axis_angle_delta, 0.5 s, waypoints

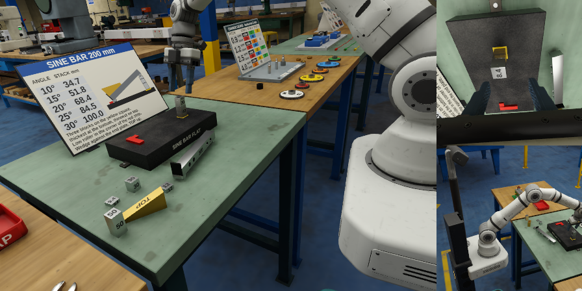R 680 -151 149, 5 31 -95, -99 14 -1, 60. Base. Camera 174 554 389, 43 -77 -47, -89 -44 -10

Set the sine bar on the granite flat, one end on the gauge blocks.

position: -7.9 7.4 -2.2; rotation: 0.68 -0.04 0.73 10.1
base: 0.0 0.0 0.0
